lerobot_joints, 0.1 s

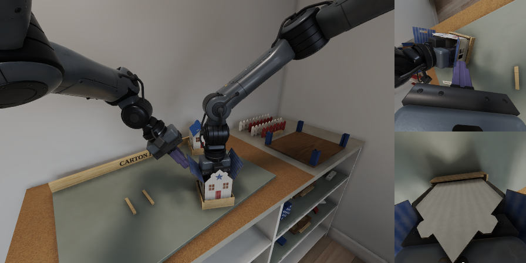R joints 70 8 -123 66 -50 -5 -7, 459 -75 47, 0 0 -100, -35 -94 0, 7. L joints 58 16 -76 56 -70 8 97, 494 16 161, -24 -53 -82, 33 74 -58, 0. Torso joints 769. Camera 69 248 476, 77 -51 -40, -55 -83 0
{"right_j1.pos": 69.7, "right_j2.pos": 7.7, "right_j3.pos": -122.9, "right_j4.pos": 66.4, "right_j5.pos": -49.7, "right_j6.pos": -5.4, "right_j7.pos": -7.0, "right_grip.pos": 8, "left_j1.pos": 58.1, "left_j2.pos": 15.9, "left_j3.pos": -76.2, "left_j4.pos": 55.6, "left_j5.pos": -70.0, "left_j6.pos": 8.0, "left_j7.pos": 97.2, "left_grip.pos": 0, "t1.pos": 768.8}

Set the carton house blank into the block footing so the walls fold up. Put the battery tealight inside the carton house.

{"right_j1.pos": 68.5, "right_j2.pos": 7.6, "right_j3.pos": -122.9, "right_j4.pos": 65.2, "right_j5.pos": -49.3, "right_j6.pos": -5.7, "right_j7.pos": -9.3, "right_grip.pos": 5, "left_j1.pos": 58.0, "left_j2.pos": 16.0, "left_j3.pos": -76.1, "left_j4.pos": 55.9, "left_j5.pos": -70.0, "left_j6.pos": 7.8, "left_j7.pos": 97.4, "left_grip.pos": 0, "t1.pos": 768.2}
